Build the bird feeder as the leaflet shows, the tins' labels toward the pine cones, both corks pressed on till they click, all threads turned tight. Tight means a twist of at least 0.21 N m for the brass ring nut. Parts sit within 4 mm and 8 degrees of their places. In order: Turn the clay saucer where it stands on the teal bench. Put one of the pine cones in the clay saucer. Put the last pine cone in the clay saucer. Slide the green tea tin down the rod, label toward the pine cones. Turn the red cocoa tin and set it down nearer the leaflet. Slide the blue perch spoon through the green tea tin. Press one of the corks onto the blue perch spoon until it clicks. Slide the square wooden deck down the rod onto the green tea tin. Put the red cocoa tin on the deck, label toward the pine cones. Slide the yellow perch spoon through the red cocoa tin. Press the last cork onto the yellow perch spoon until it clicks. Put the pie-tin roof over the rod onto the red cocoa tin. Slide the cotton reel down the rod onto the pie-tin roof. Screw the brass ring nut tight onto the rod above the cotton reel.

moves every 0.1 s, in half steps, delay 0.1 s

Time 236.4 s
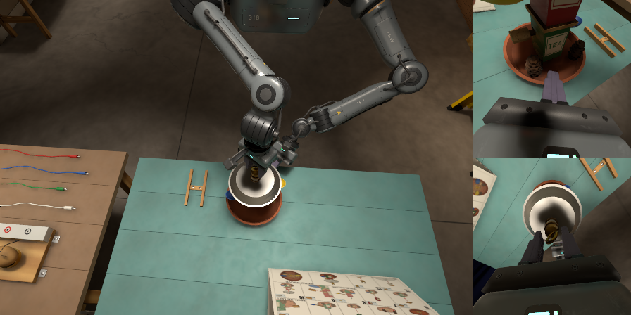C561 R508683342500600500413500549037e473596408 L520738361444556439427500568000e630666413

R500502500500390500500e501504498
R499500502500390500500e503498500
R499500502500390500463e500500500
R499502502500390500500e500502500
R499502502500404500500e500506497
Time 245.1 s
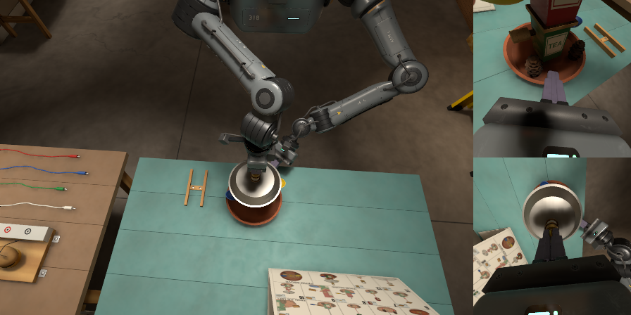C561 R508684341500600500511500599005e472602406 L520738361443556439427500568000e630666413

hold
hold
hold
hold
hold
R500502503500454500500
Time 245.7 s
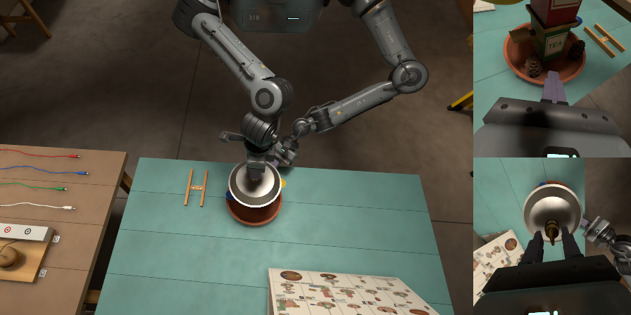C561 R508683341500600500512500599037e472602406 L520738361444556439427500568000e630666413

R500502503500408500500
R499500502500392500500
R499500502500390500500
R499500502500390500500e504486505
R500502503500390500500e502496501
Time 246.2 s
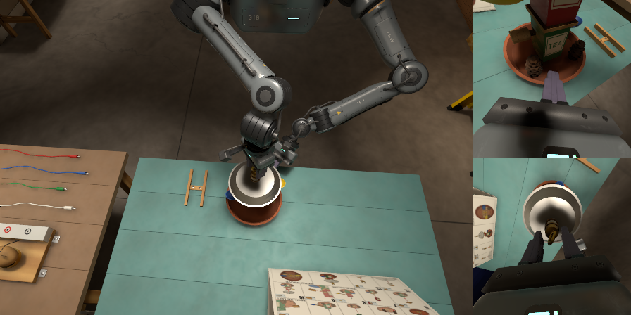C561 R508683341500600500432500574037e473597408 L520738361444556439427500568000e630666413

R500502503500390500500e502496501
R499500502500390500500e503500500
R499500502500390500500e501502498
R499502502500390500463e502504497
R499502502500390500500e503500500
